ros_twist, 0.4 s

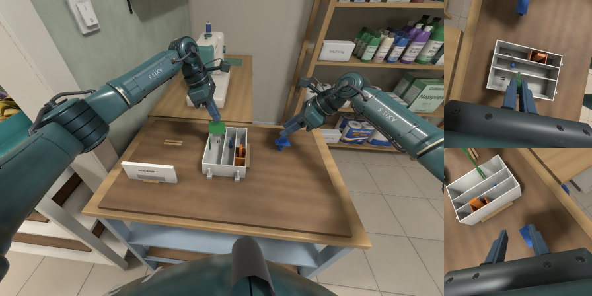R 615 -146 908, 18 55 -81, 94 -33 -1, 40. L 607 84 944, 0 -39 -92, -100 0 0, 7. Base. Head 7 43. Camera 111 10 1278, 72 8 -69, 11 -99 0

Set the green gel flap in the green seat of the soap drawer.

right_twist: {linear: {x: 0.035, y: -0.086, z: -0.006}, angular: {x: 0.04, y: 0.01, z: 0.70}}
right_gripper: {position: 0.040}
left_twist: {linear: {x: 0.000, y: 0.000, z: 0.000}, angular: {x: 0.00, y: 0.00, z: 0.00}}
left_gripper: {position: 0.000}
cmd_vel: {linear: {x: 0.000, y: 0.000}, angular: {z: 0.000}}
head: {pan: 0.00, tilt: 0.00}
